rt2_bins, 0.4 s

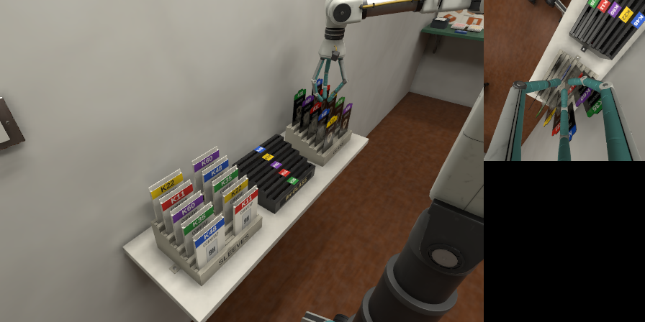R 461 -483 249, -4 0 -100, 100 5 -4, 17, tips 0 -14 198, 13 8 199, -13 7 199. Base. Camera 65 448 698, 51 -61 -60, -76 -65 0

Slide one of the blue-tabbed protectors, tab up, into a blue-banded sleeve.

0 128 127 127 129 128 126 224 128 128 128 128 128 128 128 128 128 128 128 128
